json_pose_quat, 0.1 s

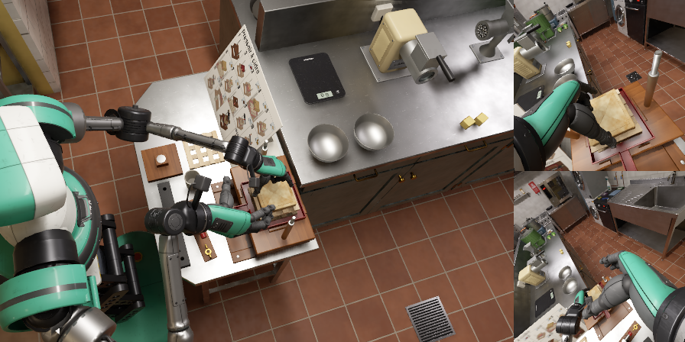R 451 -115 535, 55 62 -56, 65 -74 -18, 96, tips 15 -12 123, 21 106 124, 4 106 125, -13 107 122, -28 104 102. L 593 3 204, 1 -27 -96, -100 1 -2, 71, tips 15 12 123, 15 -105 124, 6 -43 75, -10 -40 68, -21 -38 60. Base. Camera 287 -432 1424, 20 37 -90, 95 -30 9
{"right": {"position": [0.451, -0.115, 0.535], "rotation": [0.239, -0.839, -0.272, -0.406], "gripper": 0.096, "thumb": [0.015, -0.012, 0.123], "index": [0.021, 0.106, 0.124], "middle": [0.004, 0.106, 0.125], "ring": [-0.013, 0.107, 0.122], "little": [-0.028, 0.104, 0.102]}, "left": {"position": [0.593, 0.003, 0.204], "rotation": [0.091, 0.696, -0.705, 0.101], "gripper": 0.071, "thumb": [0.015, 0.012, 0.123], "index": [0.015, -0.105, 0.124], "middle": [0.006, -0.043, 0.075], "ring": [-0.010, -0.040, 0.068], "little": [-0.021, -0.038, 0.060]}, "base": [0.000, 0.000, 0.000]}

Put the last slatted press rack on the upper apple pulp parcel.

{"right": {"position": [0.451, -0.114, 0.535], "rotation": [0.238, -0.839, -0.272, -0.406]}, "left": {"position": [0.566, 0.033, 0.198], "rotation": [0.086, 0.688, -0.705, 0.153], "gripper": 0.053, "thumb": [0.015, 0.001, 0.124], "index": [0.015, -0.088, 0.125], "middle": [0.006, -0.043, 0.074], "ring": [-0.010, -0.040, 0.067], "little": [-0.021, -0.039, 0.059]}}
